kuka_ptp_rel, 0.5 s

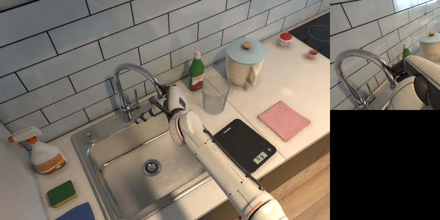R joints 44 -6 102 -36 32 88, 528 -471 1131, 74 -19 -64, -25 -97 0, 136, tips 21 -16 175, 30 149 177, 6 149 178, -18 150 173, -40 147 146. Torso joints 344. Camera 274 122 1895, 20 -59 -78, -97 -25 -6

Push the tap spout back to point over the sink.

PTP_REL {A1 -11.24, A2 -1.45, A3 1.49, A4 -21.31, A5 11.66, A6 20.83}
SET_index({index_x -0.2, index_y -1.1, index_z 0.7})
